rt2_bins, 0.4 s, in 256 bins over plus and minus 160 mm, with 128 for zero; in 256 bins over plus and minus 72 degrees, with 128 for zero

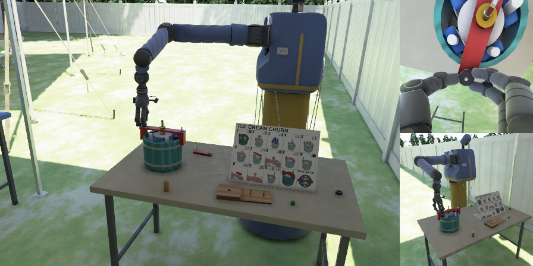R 722 -746 224, -2 -2 -100, 98 17 -2, 19, tips 0 -24 159, 15 19 159, -15 16 160. Base. Camera 2317 -7 822, -91 -24 -35, -26 97 1

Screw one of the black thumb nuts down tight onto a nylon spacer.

0 128 128 128 128 128 96 249 128 129 127 128 127 127 128 126 128 128 128 128
